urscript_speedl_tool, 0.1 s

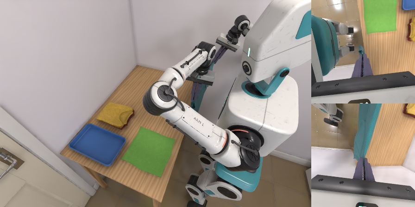R 382 563 896, -28 95 12, -88 -30 37, 4. L 189 562 554, 0 100 0, -92 0 38, 3. Base. Camera 1662, -1 74 68, 100 1 0

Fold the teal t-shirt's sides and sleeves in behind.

speedl(in_tool([-0.007, 0.061, 0.033, 0.15, 0.01, 0.01]), a=5) # right
rq_move(254) # right
speedl(in_tool([0.000, 0.051, 0.025, 0.00, 0.00, 0.00]), a=5) # left
rq_move(255) # left
set_base([0.000, 0.000, 0.00])
